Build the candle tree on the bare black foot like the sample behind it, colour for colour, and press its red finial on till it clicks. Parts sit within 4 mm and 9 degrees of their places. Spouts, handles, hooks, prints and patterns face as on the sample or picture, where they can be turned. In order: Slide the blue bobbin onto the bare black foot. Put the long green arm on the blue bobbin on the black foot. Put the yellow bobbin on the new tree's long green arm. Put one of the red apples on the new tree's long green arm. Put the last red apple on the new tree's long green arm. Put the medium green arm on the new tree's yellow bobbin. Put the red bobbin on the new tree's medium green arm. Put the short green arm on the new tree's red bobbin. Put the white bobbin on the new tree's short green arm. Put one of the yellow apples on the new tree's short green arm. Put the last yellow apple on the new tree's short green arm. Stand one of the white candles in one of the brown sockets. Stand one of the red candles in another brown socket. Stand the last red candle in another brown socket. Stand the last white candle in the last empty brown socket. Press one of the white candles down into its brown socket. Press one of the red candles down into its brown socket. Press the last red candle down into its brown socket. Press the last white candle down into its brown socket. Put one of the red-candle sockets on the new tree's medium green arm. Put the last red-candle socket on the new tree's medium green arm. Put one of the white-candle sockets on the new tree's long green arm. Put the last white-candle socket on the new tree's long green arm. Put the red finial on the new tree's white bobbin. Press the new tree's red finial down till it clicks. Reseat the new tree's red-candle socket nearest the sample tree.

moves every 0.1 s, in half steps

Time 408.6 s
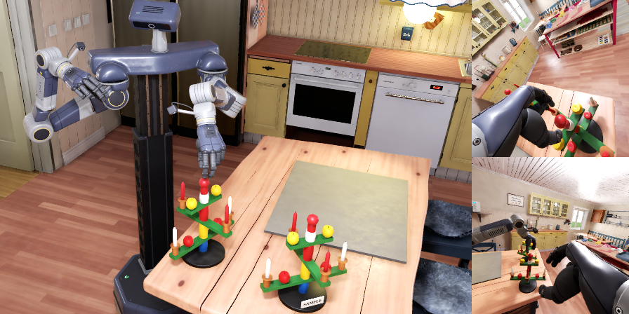C526 R398640635567574495541458419046t515516625i523577626m506578626r490540566l479539559e326686671 L486676584495600498464500593048t515486624i524424625m506422625r490459566l479461559e504656679

Lt500492499i500504499m500505499r500500498l500500499
Lt500499500i500499500m501500500r500501500l501500500
L500502504m500498500
L500514504r500500501l500500501
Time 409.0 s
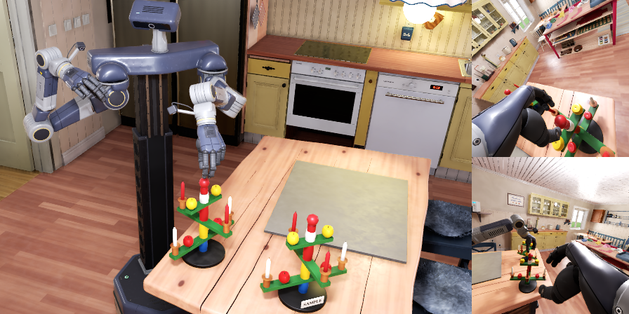C526 R398640635567574495541458419046t515516625i523577626m506578626r490540566l479539559e326686671 L486676584495600498464500593044t515483624i524424625m507423625r490460566l479461559e504656679

L502526503m500499500
L502530503
L502532503
L502528503
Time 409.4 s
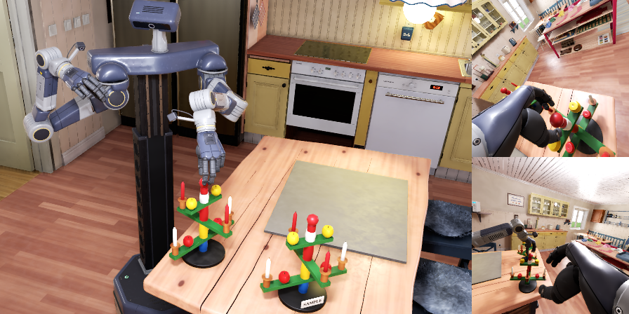C526 R398640635567574495541458419046t515516625i523577626m506578626r490540566l479539559e326686671 L486683584495600498464500593047t515484624i524423625m507422625r490460566l478461560e505661679

L500524504
hold
hold
L500498504
